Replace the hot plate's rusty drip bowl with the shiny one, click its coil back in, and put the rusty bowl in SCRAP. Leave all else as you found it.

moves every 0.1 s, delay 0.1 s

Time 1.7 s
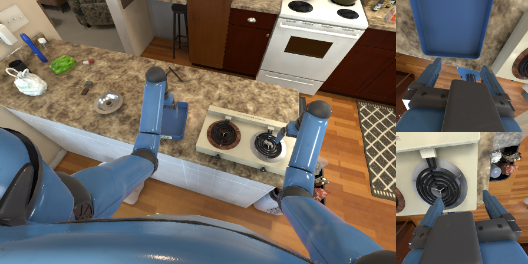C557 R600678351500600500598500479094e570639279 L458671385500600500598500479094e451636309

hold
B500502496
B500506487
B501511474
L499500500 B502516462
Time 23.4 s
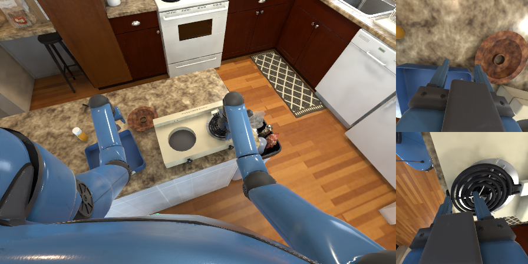C557 R531685368501600500466500594052e544634289 L388693385488596524589500546060e429640299

L450500461501488502500
L450500461501488502500
L450499462502488502500
L450500461502488502500
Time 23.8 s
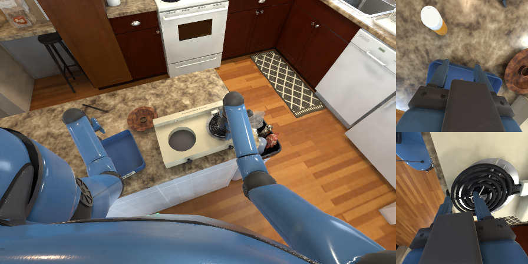C557 R530685368501600500466500594052e543634289 L365693368482595524579500561060e424642291

L450500461501488502500
L450500461501488502500
L449499461502488502500
L450500461502488502500
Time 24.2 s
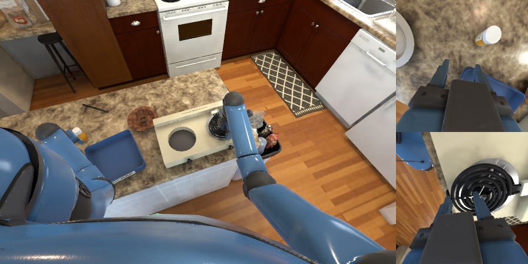C557 R530685368501600500466500594052e544634289 L343693351475594522566500575060e418642286

L450501461501488503500
L450502461500488503500
L450503462501488503500
L453505463501488502500
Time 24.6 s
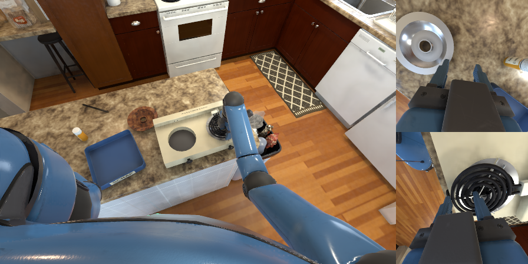C557 R530685368501600500466500594052e544634289 L320694334468593519552500586060e409639283

L460505468501490502500
L468504475500492502500
L479503483500495502500
L487501490500497501500
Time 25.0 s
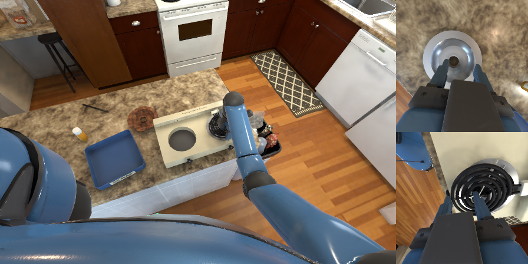C557 R531685368501600500466500594052e544634289 L303696319463592515538500593060e398633281

L495501495
L499500499
hold
hold
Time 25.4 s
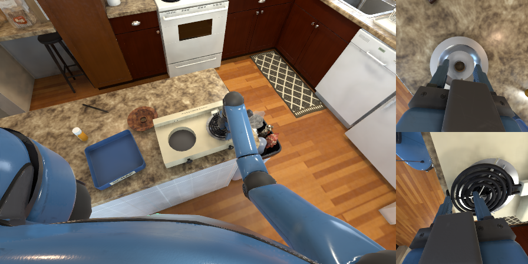C557 R530685368501600500466500594052e544634289 L299697317462591514535500594060e395632280

hold
L502507499500500499500
L503515497499499498500
L503524497499499497500
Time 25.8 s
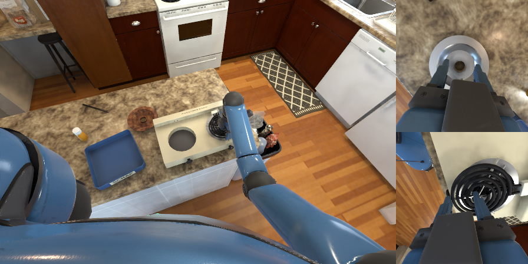C557 R530685368501600500466500594052e544634289 L300699316463592514535500594060e395632280

L502529499499500497500
L501524499
L500514499500500499460
L501506499500500500460
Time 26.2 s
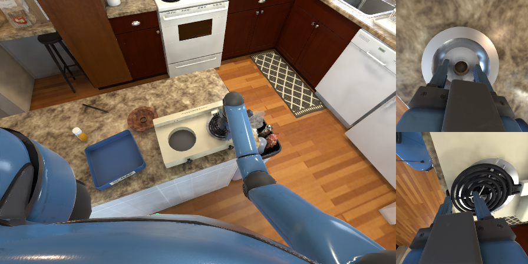C557 R531685368501600500466500594052e544634289 L300710316466593512535500594060e391628282

L501502500500500500460
L501501500500500500460
L500499500500500500461
hold
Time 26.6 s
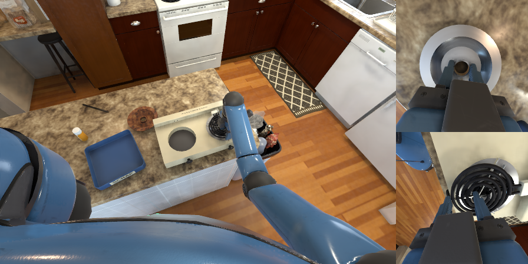C557 R530685368501600500466500594052e543634289 L300711316466593512535500594038e389627283

hold
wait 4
L500492499
L500483499
L501469500500501500500
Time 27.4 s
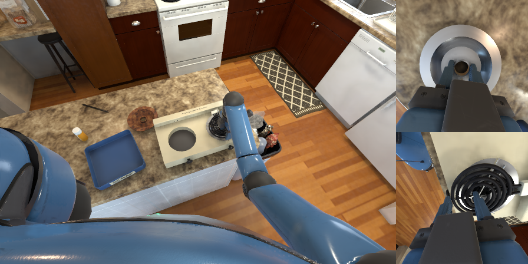C557 R531685368501600500466500594052e544634289 L300710316466593512535500594038e390627282

L502456501500503500500
L512452503500507500500
L524456507500510500500
L541466512500513500500
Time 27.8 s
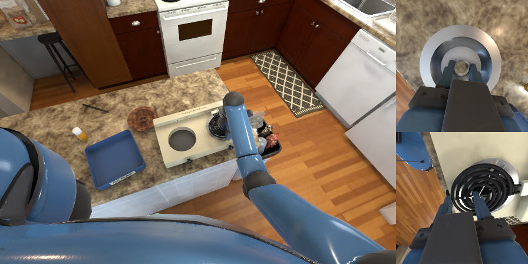C557 R531685368501600500466500594052e544634289 L302693316467593514540500592038e397633280

L555477517500515499500
L562488519500515499500
L565496519500515500500
L566500519500516500500
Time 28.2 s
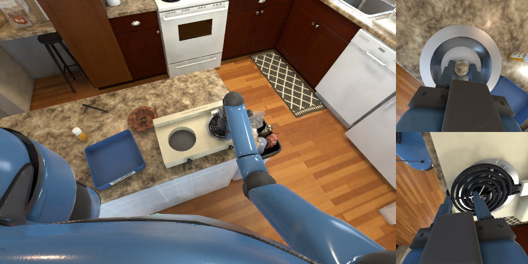C557 R531685368501600500466500594052e544634289 L324682323470593521558500582038e413642277

L566500519500516499500
L566500519500515499500
L566501520500515499500
L566501520500516499500
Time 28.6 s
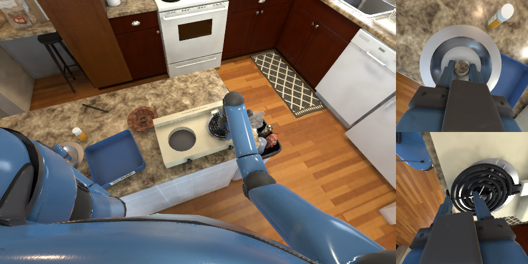C557 R530685368501600500466500594052e544634289 L353681332476593527575501566038e431648272

L566501519500516499500
L566501519500516499500
L566500519501515500500
L566500518501515500500
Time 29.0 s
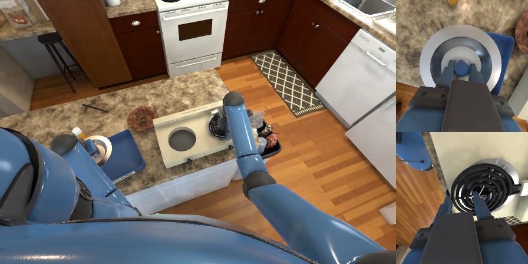C557 R530685368501600500466500594052e543634289 L382682340483593531588501547038e443650265

L566500518500516499500
L567501519500516499500
L567501519500516499500
L566500519500516499500
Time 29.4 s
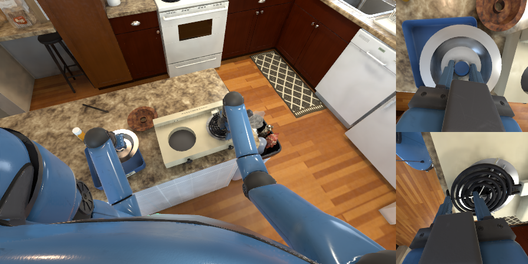C557 R530685368501600500466500594052e543634289 L411682349490593535597501525038e448650259

L566500519500515499500
L567501518500515499500
L567501518500516499500
L567502518500516499500
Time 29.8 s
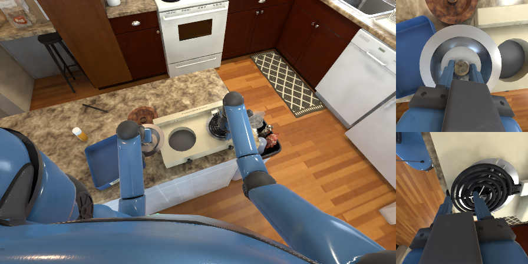C557 R530685368501600500466500594052e544634289 L440682357498593536600501503038e447650260

L564504518500515499500
R500499500500500501500 L556505516500513499500
L547504512500511499500
L533503508501508499500
